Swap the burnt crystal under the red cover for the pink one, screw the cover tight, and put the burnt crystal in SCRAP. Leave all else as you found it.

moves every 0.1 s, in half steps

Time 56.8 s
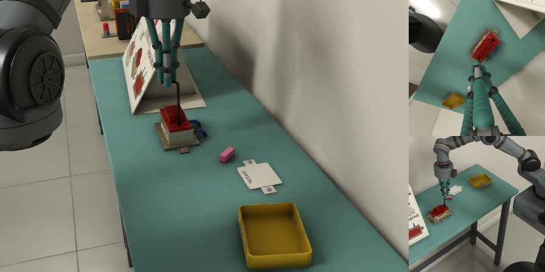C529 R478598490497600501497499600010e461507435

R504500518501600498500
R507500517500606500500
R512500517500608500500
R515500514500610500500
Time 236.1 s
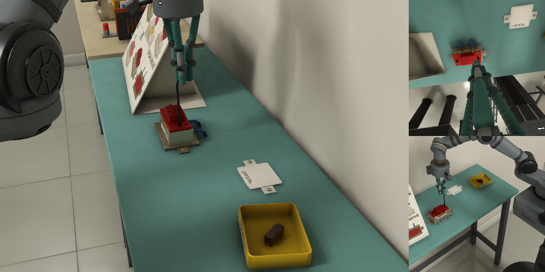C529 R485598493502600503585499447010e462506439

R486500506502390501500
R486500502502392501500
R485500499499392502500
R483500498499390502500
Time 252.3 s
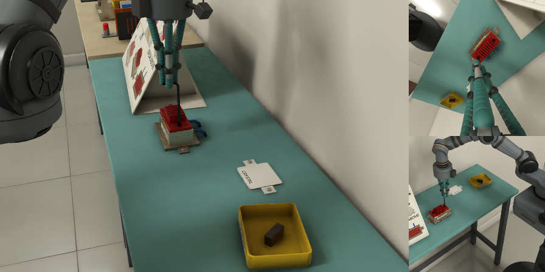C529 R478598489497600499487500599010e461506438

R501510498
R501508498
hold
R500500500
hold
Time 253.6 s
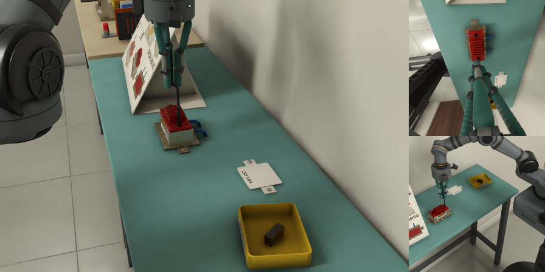C529 R480600493498600502568500573010e462508439

R515500505500610500500
R514500503500604500500
R515500501500592500500
R513500500500574500500
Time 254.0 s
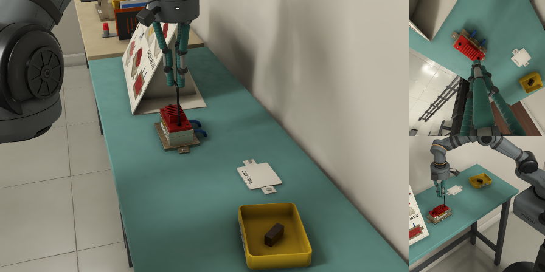C529 R483600494499600503600501509012e462508439

R510500498498556499500
R505502498499532497500
hold
R503502499500508500500
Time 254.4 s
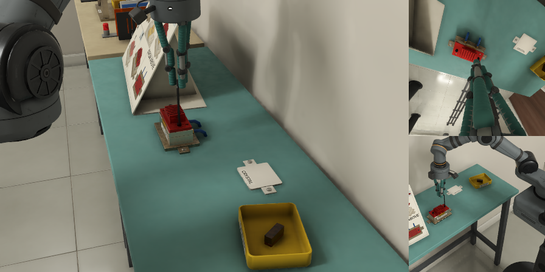C529 R484600493501600503599499487014e462507439

hold
R503502499499510502500
R504502500500526500500
R508502497500542500500
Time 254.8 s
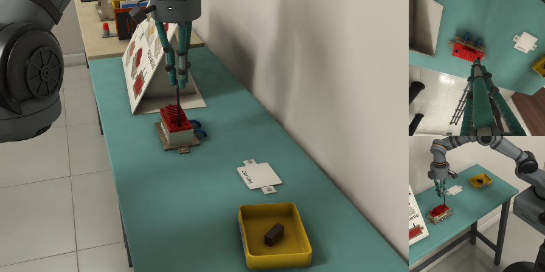C529 R484600493501600503598500480014e462507439

R508502497500544500500
R506502496500538500500
R505502498500526500500
R503502499
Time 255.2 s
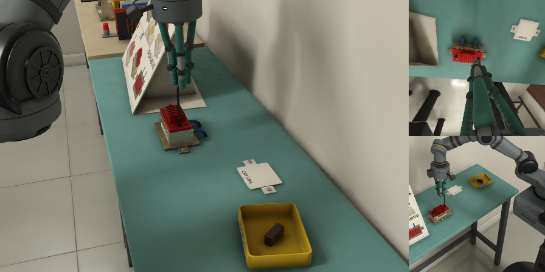C529 R485600493502600503592500460015e463507439

hold
hold
R500502500499490502500
R497502501499472502500
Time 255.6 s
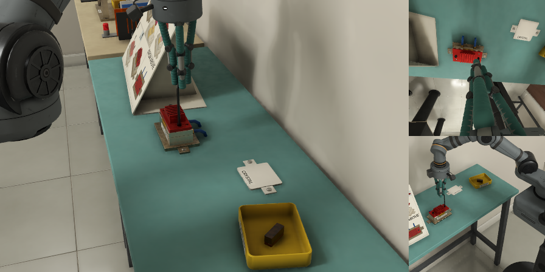C529 R485600493501600503593500464014e463507439

R496500503500464500500
R494500504500464500500
R496500503500478500500
hold
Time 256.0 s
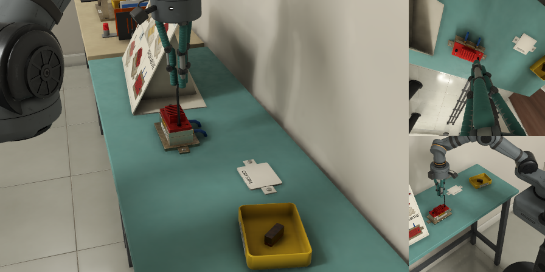C529 R484600493500600503599500488010e462508439

hold
R497496501502498501500
R497494501502496501500
R499490502500496500500
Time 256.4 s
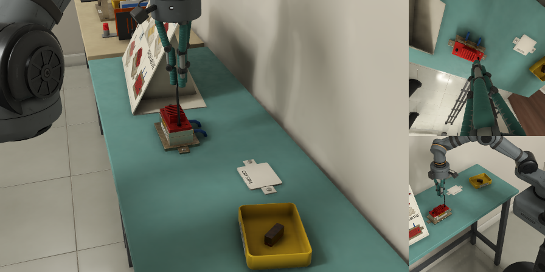C529 R484600493500600503599500489010e462507439

R499490502
R500494500500498500500
hold
hold
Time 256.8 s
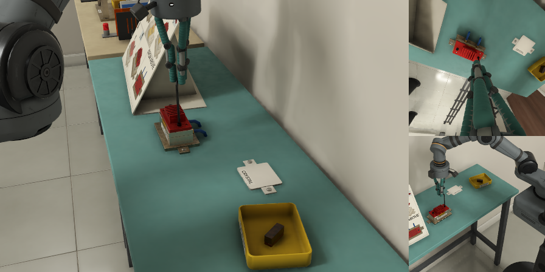C529 R484598493500600503600500491010e462507439

hold
R498484504500484500500
R497468505500464500500
R492470512500438500500
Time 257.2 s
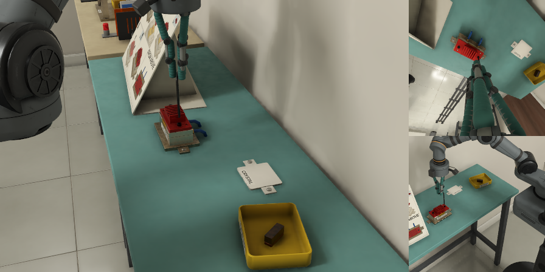C529 R483595494500600504600500504010e462506439

R487484518498418499500
R483494525499408497500
R480500530501406498500
R479500529500406500500
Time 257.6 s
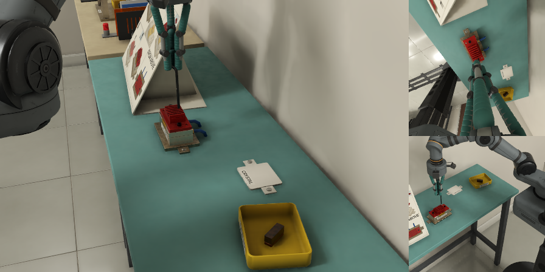C529 R480593499499600503576499565010e460507443

R479500529502406501500
R480502530502406501500
R480502530503408499500
R481504529501412498500
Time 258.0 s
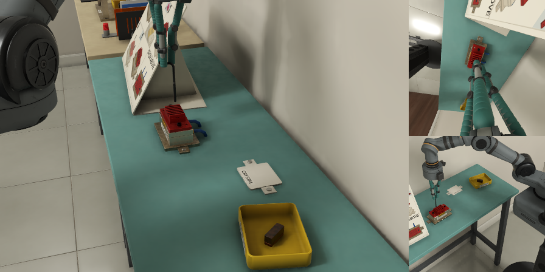C529 R475593506497600502516499599010e457511449

R483508525501420498500
R490518515500446500500
R496522507502472501500
R500514500
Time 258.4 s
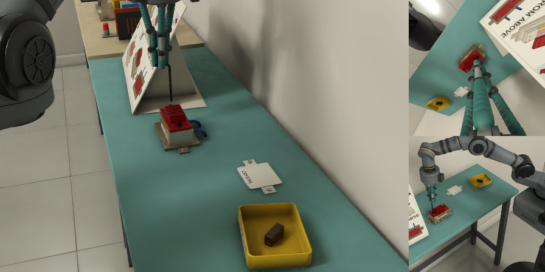C529 R473596509497600501473499596010e456514453

R501504498
hold
hold
hold
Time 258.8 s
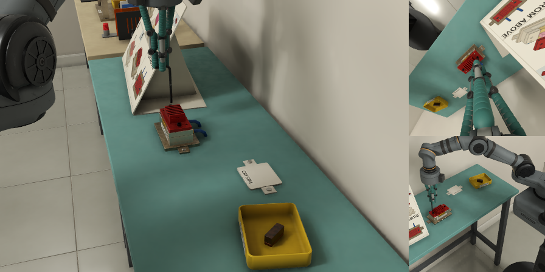C529 R473597509497600501473498596010e456514453

hold
hold
R497502501500498500500
R497506501
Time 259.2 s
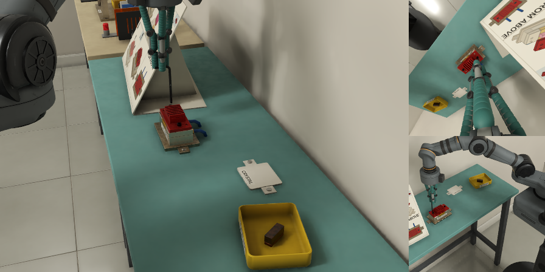C529 R472597509497600501472498596010e456514453

R498510499
R500510500
hold
hold
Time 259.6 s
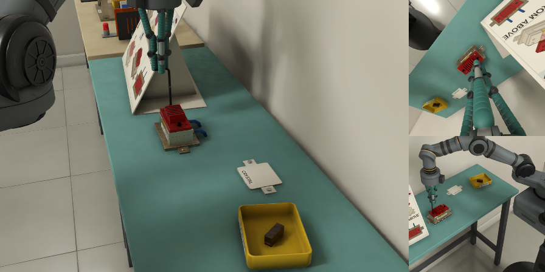C529 R472598509497600501472498596010e456514453

R500500500497500501500
R501496498
hold
hold
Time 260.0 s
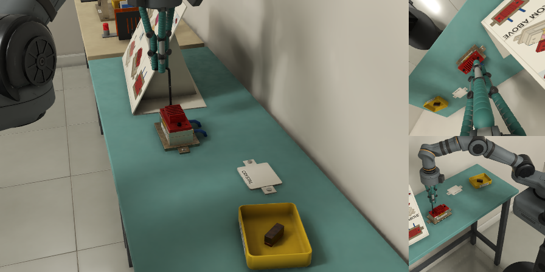C529 R472598509497600500472499596010e456515454

R500502500
R499506502
R500506500
hold
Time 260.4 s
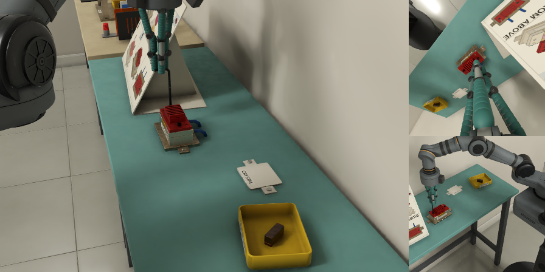C529 R472598509497600500472499596010e456515454

hold
hold
R502502501500504500500e503506499
R501502503500518500500e504510497
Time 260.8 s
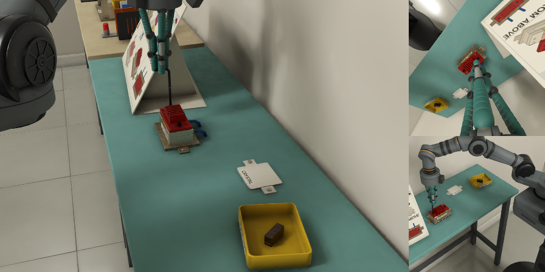C529 R472598509497600500475499597010e456515454

R500502504500534500500
R501502507500544500500
R500500509500548500500
R502500510500552500500
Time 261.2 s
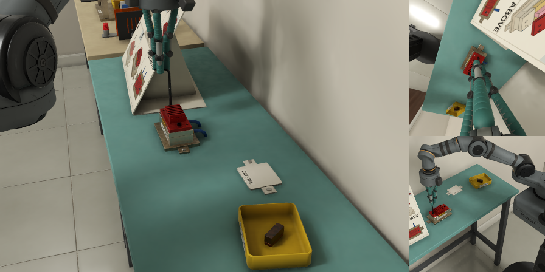C529 R472599511497600501509499600010e457516454

R502498510500554500500
R504498509501556498500
R504500509501558498500
R505500507500562500500
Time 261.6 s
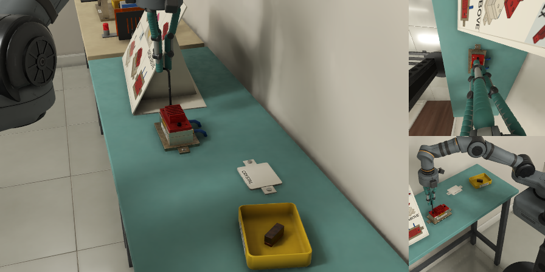C529 R473599513498600503550499586010e456517455

R508498506500568500500
R510500507500576500500
R510500507500584500500
R512500504501590498500
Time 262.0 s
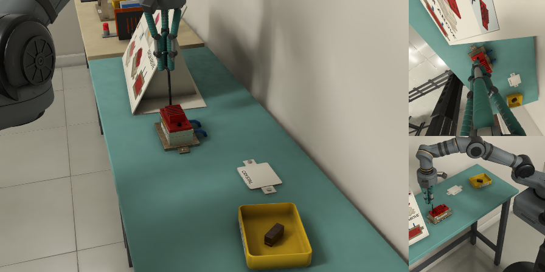C529 R475599514499600503590499543010e457518456

R514500503501594498500
R515500501500600500500
R516500499500604500500e505510503
R514500494501606498500e506506501
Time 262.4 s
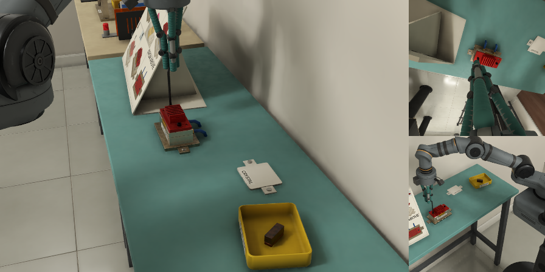C529 R479599514502600502595499468010e457519456

R513498491501606498500e505502498
R513498488501608498500
R509500487500608500500
R504500487500608500500
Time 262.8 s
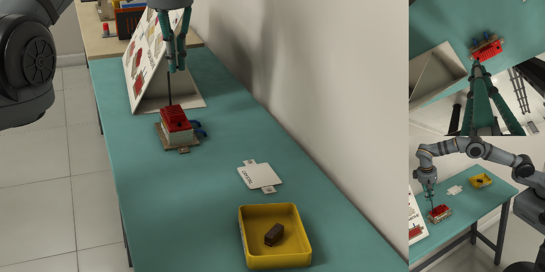C529 R481599511503600500542499409010e458519456

R503500486501608498500
R499500484499606497500
R496500485498606499500
R494500486499608502500
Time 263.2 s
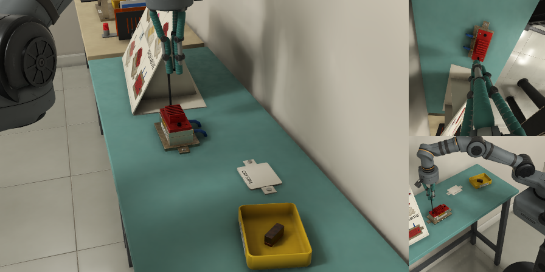C529 R480599508503600498463499407010e458518454

R491500487500608500500e504502493
R487498489498608499500
R487500491498608499500
R485500495500608500500
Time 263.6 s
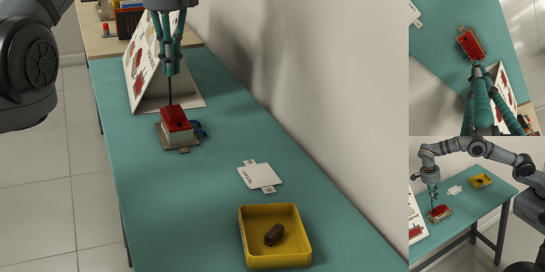C529 R478599506500600496407499464010e459518453

R483500498500606500500
R484500501500598500500
R487500504500586500500
R491500504500568500500
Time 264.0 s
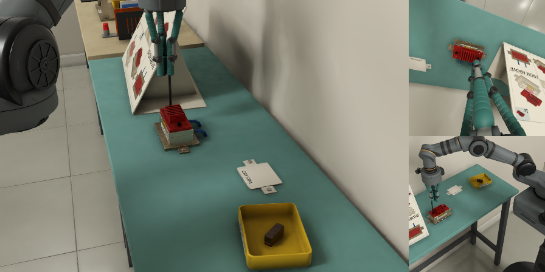C529 R475599506498600497405499532010e458517452

R494500504500548500500
R496500503500526500500e501508498
hold
R500502500
